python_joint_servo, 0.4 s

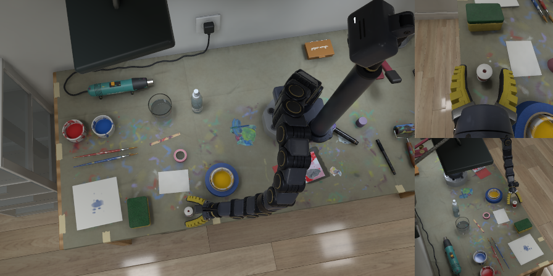R joints -43 22 -21 26 -83 13 -4, 378 262 39, 79 -16 -58, -21 -98 -1, 56. Camera 346 412 1227, -5 -31 -95, -99 16 0
arm.servo_j([-0.746, 0.391, -0.363, 0.460, -1.449, 0.230, -0.071])
arm.gripper.move(0.056)

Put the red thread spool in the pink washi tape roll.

arm.servo_j([-0.743, 0.391, -0.365, 0.460, -1.451, 0.229, -0.069])
arm.gripper.move(0.016)
